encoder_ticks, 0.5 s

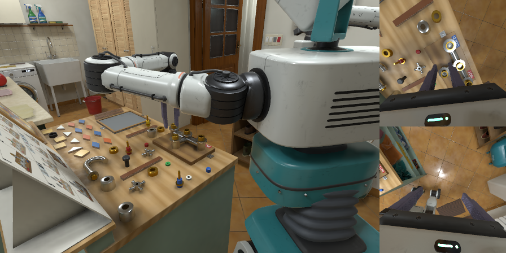R joints 128 50 -102 111 -61 97 -120, 384 -216 260, 0 0 -100, 0 -100 0, 128. L joints 103 61 -101 104 95 -88 56, 456 321 110, 2 0 -100, 24 -97 0, 36. Torso joints 368. Base. Camera -369 389 481, 89 -16 -42, -18 -98 -2
3504,2616,882,3312,1349,3155,687,128,3217,2746,895,3227,3125,1051,2680,36,368,0,0,2048

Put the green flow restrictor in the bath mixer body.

3504,2615,882,3311,1349,3155,686,128,3213,2988,889,3495,3090,1033,2790,36,367,0,0,2048
